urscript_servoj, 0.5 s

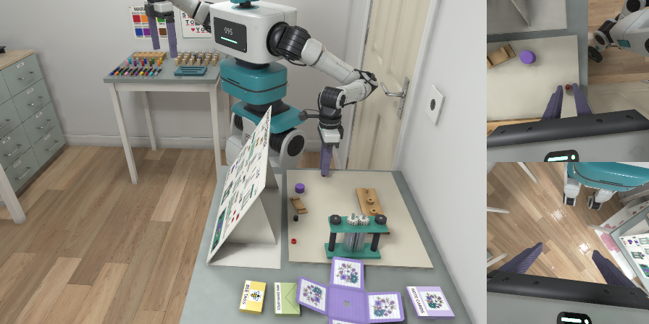R joints 128 34 -92 107 -54 99 -105, 354 -117 1167, 0 0 -100, 0 100 0, 128. L joints -56 22 60 138 -122 103 -53, 104 466 837, 0 0 -100, -62 -78 0, 26. Torso joints 379. Base. Camera 925 1124 1539, -49 -68 -55, -80 61 -3
servoj([2.2302, 0.5934, -1.6055, 1.8626, -0.9470, 1.7243, -1.8320]) # right
rq_move(0) # right
servoj([-0.9776, 0.3874, 1.0407, 2.4119, -2.1330, 1.7979, -0.9286]) # left
rq_move(204) # left
set_torso([0.379])
set_base([0.000, 0.000, 0.0000])

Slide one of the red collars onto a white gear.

servoj([-0.9772, 0.3745, 0.9917, 2.3857, -2.1763, 1.7541, -0.9441]) # left
set_base([0.000, 0.000, 0.0001])
